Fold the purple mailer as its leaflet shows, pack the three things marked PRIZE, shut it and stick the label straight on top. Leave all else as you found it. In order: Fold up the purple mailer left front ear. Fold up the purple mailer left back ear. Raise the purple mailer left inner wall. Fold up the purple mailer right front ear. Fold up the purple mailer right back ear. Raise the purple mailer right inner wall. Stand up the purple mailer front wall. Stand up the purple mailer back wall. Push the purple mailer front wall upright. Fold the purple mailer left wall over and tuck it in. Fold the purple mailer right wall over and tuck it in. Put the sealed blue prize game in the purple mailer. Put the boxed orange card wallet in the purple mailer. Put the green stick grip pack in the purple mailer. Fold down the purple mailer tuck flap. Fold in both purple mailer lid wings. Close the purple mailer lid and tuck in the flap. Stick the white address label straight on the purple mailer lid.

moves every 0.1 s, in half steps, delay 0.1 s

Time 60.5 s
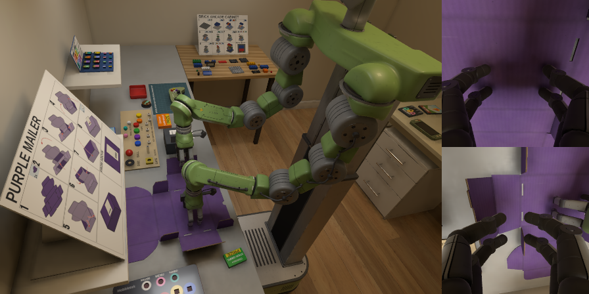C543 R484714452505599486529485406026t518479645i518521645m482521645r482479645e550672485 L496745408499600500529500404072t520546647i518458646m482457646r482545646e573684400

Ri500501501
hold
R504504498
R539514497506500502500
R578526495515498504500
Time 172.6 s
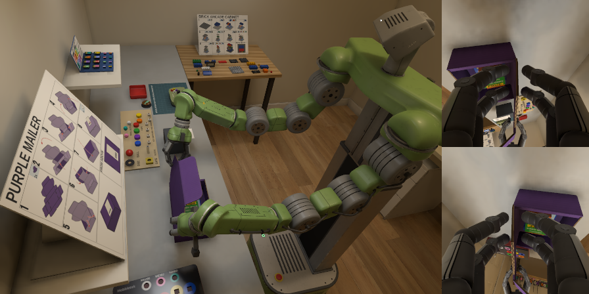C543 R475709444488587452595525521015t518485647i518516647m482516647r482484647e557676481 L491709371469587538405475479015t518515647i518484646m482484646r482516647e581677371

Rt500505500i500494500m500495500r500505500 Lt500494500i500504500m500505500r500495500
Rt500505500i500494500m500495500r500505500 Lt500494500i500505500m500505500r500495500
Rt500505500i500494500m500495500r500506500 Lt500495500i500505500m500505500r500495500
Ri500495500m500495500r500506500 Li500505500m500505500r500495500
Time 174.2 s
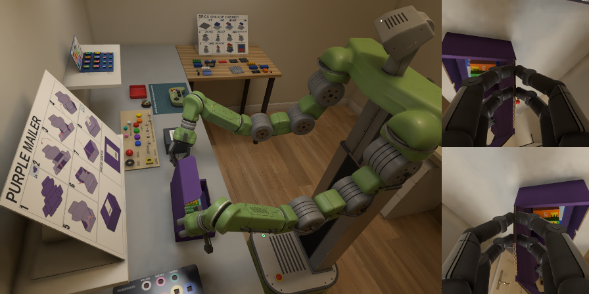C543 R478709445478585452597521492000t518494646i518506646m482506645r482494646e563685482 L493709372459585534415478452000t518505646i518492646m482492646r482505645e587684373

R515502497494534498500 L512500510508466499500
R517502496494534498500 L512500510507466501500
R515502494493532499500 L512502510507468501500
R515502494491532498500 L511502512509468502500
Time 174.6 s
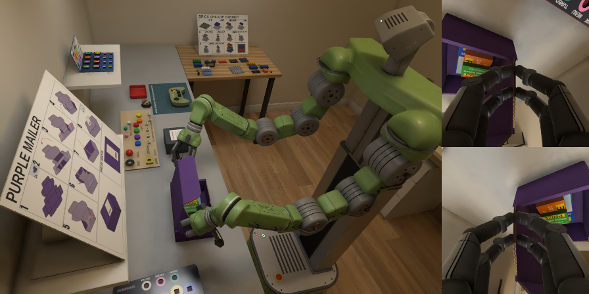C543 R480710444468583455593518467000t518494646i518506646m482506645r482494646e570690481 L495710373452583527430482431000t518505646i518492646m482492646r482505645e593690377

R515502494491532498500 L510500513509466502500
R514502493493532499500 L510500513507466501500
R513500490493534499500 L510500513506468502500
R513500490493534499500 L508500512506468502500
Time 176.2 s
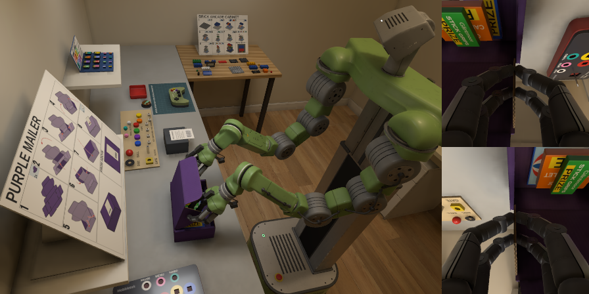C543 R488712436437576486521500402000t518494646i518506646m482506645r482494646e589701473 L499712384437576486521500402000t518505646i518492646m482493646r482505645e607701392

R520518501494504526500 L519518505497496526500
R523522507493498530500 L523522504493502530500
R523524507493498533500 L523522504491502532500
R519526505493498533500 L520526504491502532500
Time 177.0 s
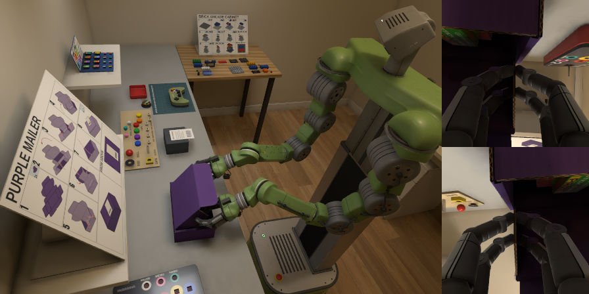C543 R494720436411544484517497401000t518494646i518506646m482506645r482494646e614713485 L505720386413544478526503404000t518505646i518492646m482493646r482505645e633713392

hold
L502498501499500502500
hold
hold
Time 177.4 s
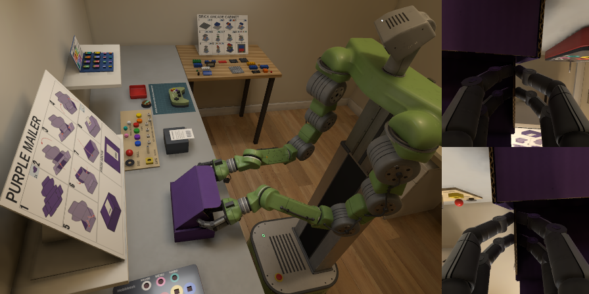C543 R495722436408535482518497402000t518494646i518506646m482506645r482494646e617714487 L506722386409536478525504403000t518505646i518492646m482493646r482505645e638714391

R494500498 L494498498
R487500497 L487498497
R483502496 L484500497
R483502496 L484500497
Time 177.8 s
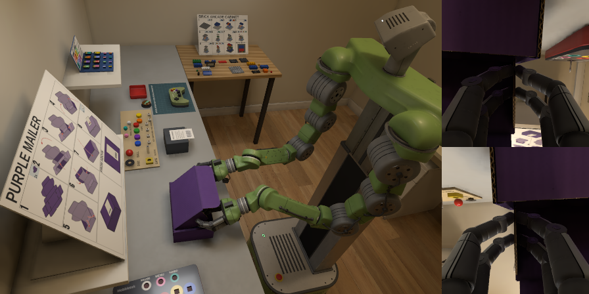C543 R494722436408536482518497402000t518494646i518506646m482506645r482494646e616714486 L504722386409536478525503403000t518505646i518492646m482493646r482505645e636714391

L490498499
hold
hold
Rt500518490i500474484m500477487r500524486
Rt500506497i500490496m500492496r500509496
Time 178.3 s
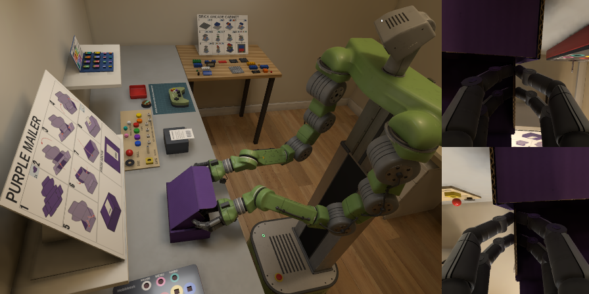C543 R491722436408535482518497402000t518493646i518506646m482506646r482493646e614714485 L502722386409536478525503403000t518505646i518492646m482493646r482505645e634714392

Rt500499500i500501500m500501500r500499500
Rt500499500m500501500r500499500 Lt500477485i500532479m500532478r500472483
Rt500499500i500502500m500501500r500499500
Rt500499500i500502500m500502500r500499500
Rt500495500i500507500m500506500r500495500
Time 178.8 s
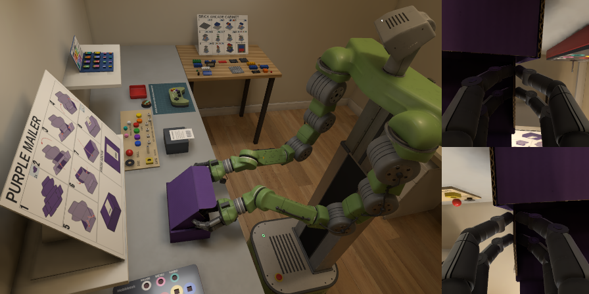C543 R491722436408535482518497402002t518490647i518508646m482508646r482491646e614714485 L502722386409536478525503403000t518505646i518492645m482493646r482505645e634714392

Rt500488499i500512500m500512500r500488499
Rt500485499i500513500m500512501r500487500
Rt500490499r500491500
Rt500497500m500505500 L503500500
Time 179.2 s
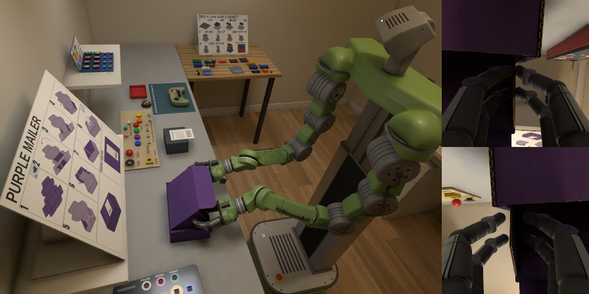C543 R491722436408535482518497402027t518477646i518520646m482519646r482479646e614714485 L502722386409536478525503403000t518505646i518492645m482493646r482505645e634714392

Rt500501501
R504498501t500502501
R529496506
R555494512
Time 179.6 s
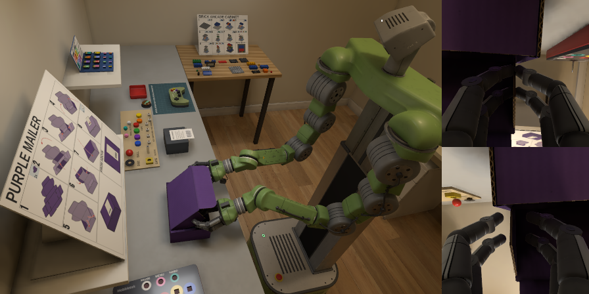C543 R492722436408535482518497402030t518477647i518523646m482523646r482477646e615714485 L502722385409536478525503403000t518505646i518492645m482493646r482505645e634714392

R568492515
R564492517
R536496528504498498500
R508500543509496492500
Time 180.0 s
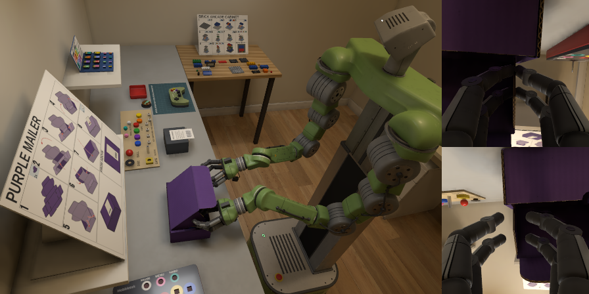C543 R506721439408536482518497402030t518477647i518523646m482523646r482477646e625713492 L502722386409536478525503403000t518505646i518492645m482493646r482505645e634714392

R490498565509496484500
R484492575509498476500
R481480560519494471500
R479466537530486468500e425492468
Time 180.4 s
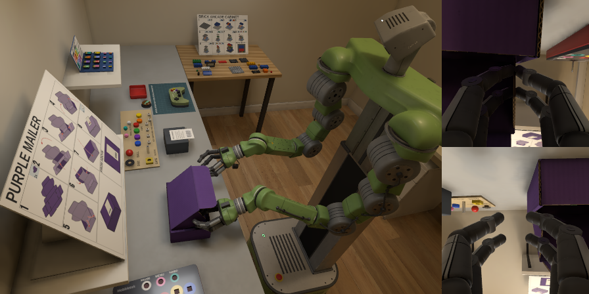C543 R504720453415550483521502402030t518477647i518523646m482523646r482477646e627712491 L502722386409536478525503403000t518505646i518492645m482493646r482505645e634714392

R477456518540478465500e395484464
R476452506542474465500 Le500504500
R479448498542472465500
R482444490541466467500
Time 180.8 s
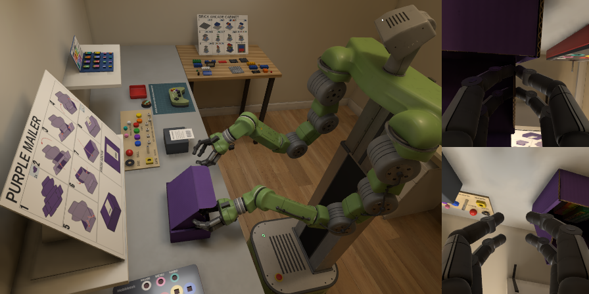C543 R499712457433573487541521411030t518477647i518523646m482523646r482477646e607708484 L502722386409536478525503403000t518505646i518492645m482493646r482505645e634714392

R484440481537460468500
R486440473533456470500
R487442468531456469500
R490444465530454470500
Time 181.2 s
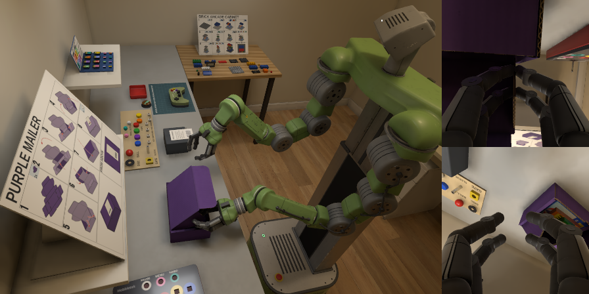C543 R496700453456589492571530436030t518477647i518523646m482523646r482477646e584693477 L502722386409536478525503403000t518505646i518492645m482493646r482505645e634714392

R496460452523450472500
R504478436519448474500
R508492423516446474500e470420461 Le500500500
R510498417513444475500e469420459 Le500502500
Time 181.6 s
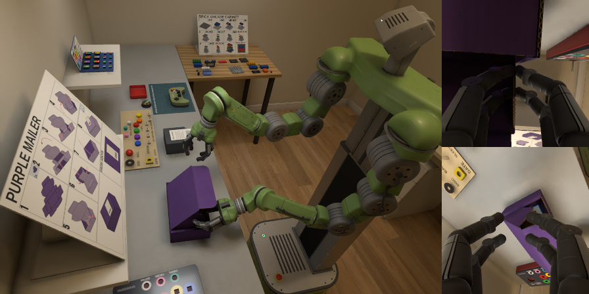C543 R495692441477597496594521472030t518477647i518523646m482523646r482477646e572672469 L502722386409536478525503403000t518505646i518492645m482493646r482505645e634714392

R510502417511446475500
R511508418509450476500
R514520421507462477500
R515530429504474480500
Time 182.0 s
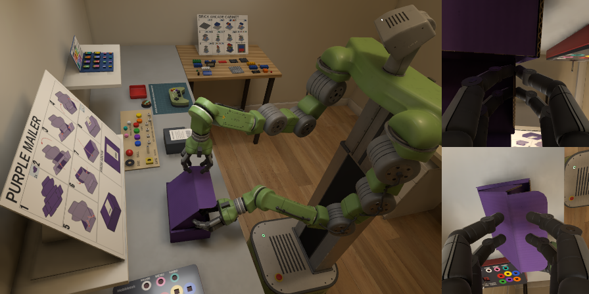C543 R498693423497600499599503511030t518477647i518523646m482523646r482477646e565656459 L502722386409536478525503403000t518505646i518492645m482493646r482505645e634714392

R510524457502486488500
hold
hold
R502502504497500500500
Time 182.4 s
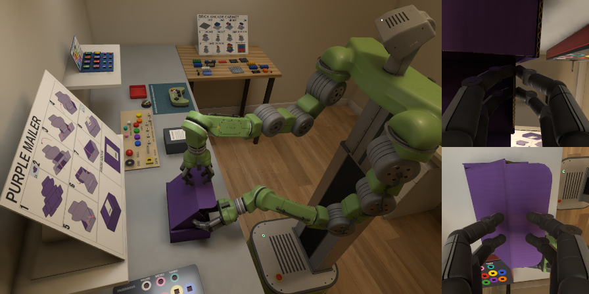C543 R499697415505600501598495520030t518477647i518523646m482523646r482477646e560652453 L502722385409536478525503403000t518505646i518492645m482493646r482505645e634714392

hold
R502500501
R502500501
R502506501501500496500
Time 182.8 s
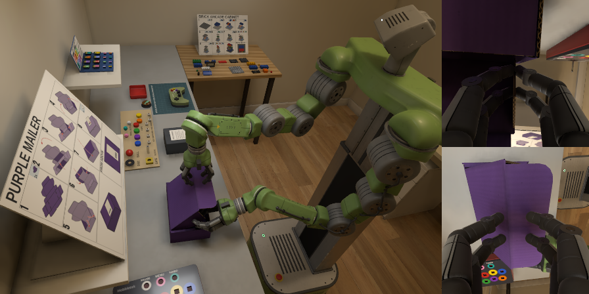C543 R499697415505600500598495520030t518477647i518523646m482523646r482477646e560653453 L502722385409536478525503403000t518505646i518492645m482493646r482505645e634714392

R503514503502500491500
R502518504502500491500
R502516504501500493500
R502508501501500496500
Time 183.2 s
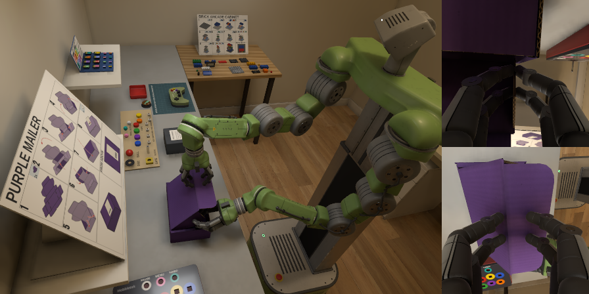C543 R499701415511599502597489520030t518477647i518523646m482523646r482477646e558652452 L502722385409536478525503403000t518505646i518492645m482493646r482505645e634714392

hold
hold
hold
Lt500488494i500517492m500518491r500485493
Lt500499500i500501500m500501500r500499500
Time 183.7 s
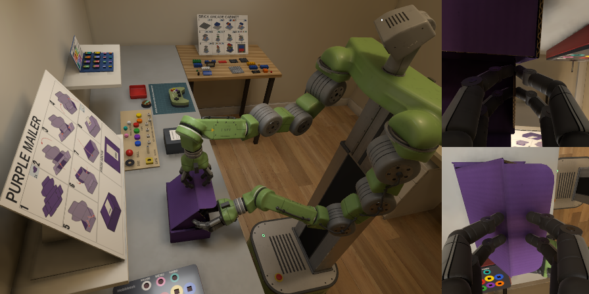C543 R499701415512599502597487520030t518477647i518523646m482523646r482477646e558652452 L502722385409536478525503403000t518505646i518492645m482493646r482505645e634714392

Lt500501500i500499500m500499500r500501500
Lt500501500i500499500m500499500r500501500
Lt500501499i500498499m500499499r500501499
Lt500502499i500498499m500498499r500502499
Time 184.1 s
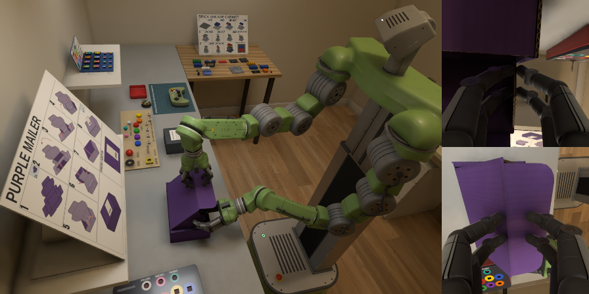C543 R499701415512599502597488520030t518477647i518523646m482523646r482477646e558652452 L502722385409536478525503403001t518508647i518491646m482490646r482508646e634714392

Lt500510499i500491500m500491500r500509500
Lt500517499i500486501m500486500r500517500
Lt500523499i500482501m500482501r500519501
Lt500518500i500481501m500481501r500519501
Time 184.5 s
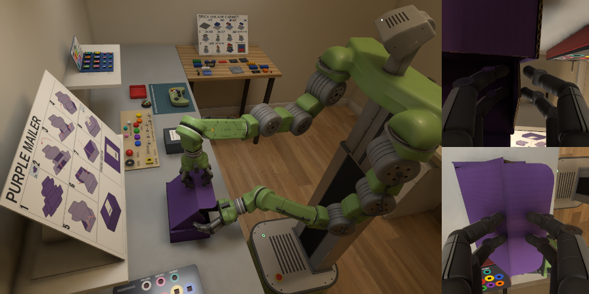C543 R499701415512599502597488520030t518477647i518523646m482523646r482477646e558652452 L502722385409536478525504403025t518522646i518480646m482480646r482519646e634714392

Lt500515501i500480501m500481501r500518501
Lt500513501i500481500m500481500r500518500
Lt500515501i500481500m500482500r500518500
Lt500515500i500483500m500483500r500517500
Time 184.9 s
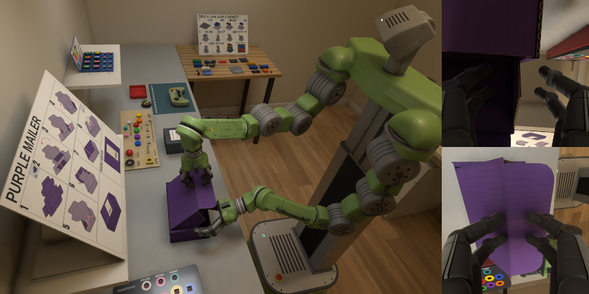C543 R499701415512599502597488520030t518477647i518523646m482523646r482477646e558652452 L502722385409536478525504403070t518543647i518457647m482457647r482541647e634714392

Li500490500m500490500
Ri500499501 Lm500495499
hold
hold
